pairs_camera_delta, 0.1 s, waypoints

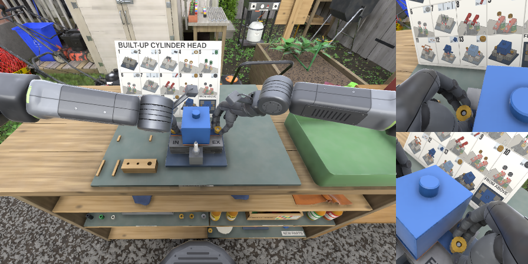R 72 -12 561, -30 74 60, -36 -67 64, 17, tips 12 31 124, 24 63 126, 6 63 125, -10 40 63, -21 39 57. L -83 -10 561, 28 50 82, 58 59 -56, 16, tips 20 -31 124, 23 -62 125, 6 -63 123, -9 -40 63, -21 -39 57. Base. Head 0 45. Camera 498, 0 -68 -73

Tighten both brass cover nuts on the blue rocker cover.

R: position x=+0 y=+0 z=+0 rotation rx=+0.2 ry=+13.9 rz=+15.1 grip=-15 thumb thumb_x=+6 thumb_y=+27 thumb_z=-10 index index_x=-3 index_y=-15 index_z=-5 middle middle_x=-1 middle_y=-14 middle_z=-7 ring ring_x=+0 ring_y=+0 ring_z=-3 little little_x=+1 little_y=+0 little_z=-2 | L: position x=-1 y=-1 z=-1 rotation rx=+0.2 ry=+14.3 rz=+14.7 grip=-15 thumb thumb_x=-1 thumb_y=-26 thumb_z=-11 index index_x=-2 index_y=+11 index_z=-4 middle middle_x=+0 middle_y=+9 middle_z=-3 ring ring_x=+0 ring_y=+0 ring_z=-2 little little_x=+1 little_y=-1 little_z=-3 | base forward=+0 left=+0 turn_left=+0.0 | head pan=+0.5 tilt=+0.0
